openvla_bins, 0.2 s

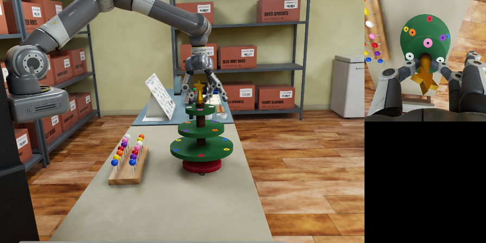R 72 -99 1299, 4 96 29, 100 -5 3, 22, tips 0 -24 175, 30 106 172, 0 21 178, -30 100 174. Base. Camera 580, -4 -96 -28

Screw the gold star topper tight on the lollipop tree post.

128 128 128 131 208 153 12 128 128 128 128 128 127 128 128 128 128 128 128 128 128 128
